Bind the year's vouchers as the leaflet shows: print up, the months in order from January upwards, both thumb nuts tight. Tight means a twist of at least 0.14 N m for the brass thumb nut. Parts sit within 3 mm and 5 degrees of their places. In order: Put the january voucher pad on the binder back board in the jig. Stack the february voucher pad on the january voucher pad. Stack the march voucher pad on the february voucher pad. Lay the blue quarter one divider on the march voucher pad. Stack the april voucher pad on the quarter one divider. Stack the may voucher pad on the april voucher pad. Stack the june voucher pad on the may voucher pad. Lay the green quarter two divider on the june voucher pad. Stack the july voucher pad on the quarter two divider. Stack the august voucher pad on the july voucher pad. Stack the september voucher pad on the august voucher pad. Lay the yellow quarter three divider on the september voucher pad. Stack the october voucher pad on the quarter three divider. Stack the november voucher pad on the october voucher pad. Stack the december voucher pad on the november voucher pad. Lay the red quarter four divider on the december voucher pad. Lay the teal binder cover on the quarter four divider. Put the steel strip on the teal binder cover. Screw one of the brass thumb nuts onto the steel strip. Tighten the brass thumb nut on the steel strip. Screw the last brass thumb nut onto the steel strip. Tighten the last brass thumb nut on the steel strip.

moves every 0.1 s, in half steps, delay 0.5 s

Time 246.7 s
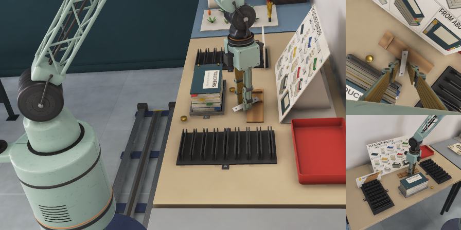C534 R535730596500600499531499405036e470548580

hold
hold
R500492500
R500470500
R500434500
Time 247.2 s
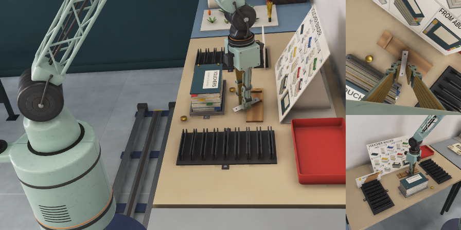C534 R535730596500600500531500405019e471548580

R500400500
R499388501
R496392507500502503500
R486420526499506504500
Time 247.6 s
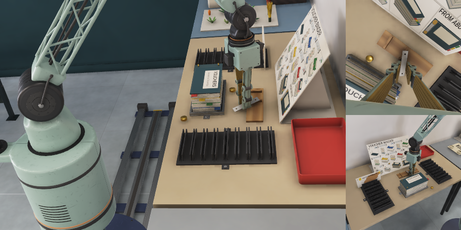C534 R535729596500600500531500405019e470548580

R473452554497512509500
R460482583496518513500
R449498603496524516500
R442506613499526516500
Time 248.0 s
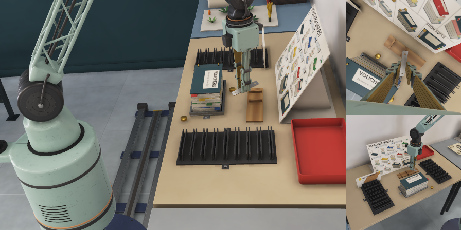C534 R535709596501600500531500405019e459539577

R439510616502528516500
R445512607502526516500
R455510590503522514500
R466510567504518510500
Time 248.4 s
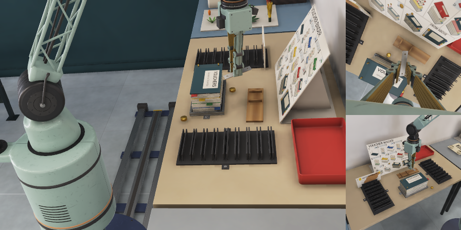C534 R529700608496600498521499402019e451534580

R476508546506516506500
R482506533506516503500
R486506526503518503500
R491504519501514501500
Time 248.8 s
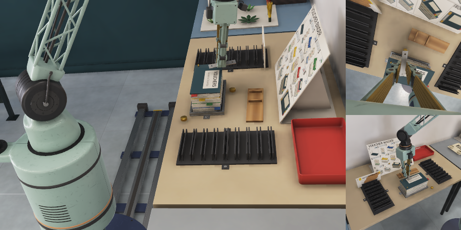C534 R518702631487599497503498400019e451537593

hold
hold
R500500500
hold
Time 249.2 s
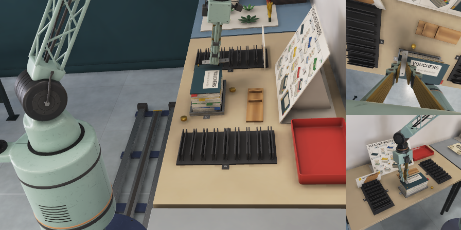C534 R513703640484599501491500400019e451539598

hold
hold
hold
hold
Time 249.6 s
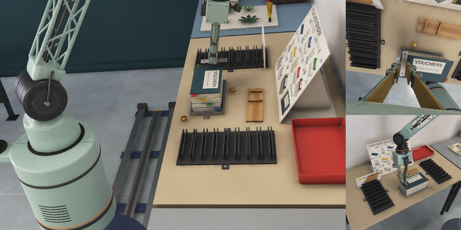C534 R512704642483599502487500401019e451539598

hold
R487500502500502500500
R476502505
R470502505500502497500
R473502505
R483506503
R494514500500500500500
R500518500
R500516500
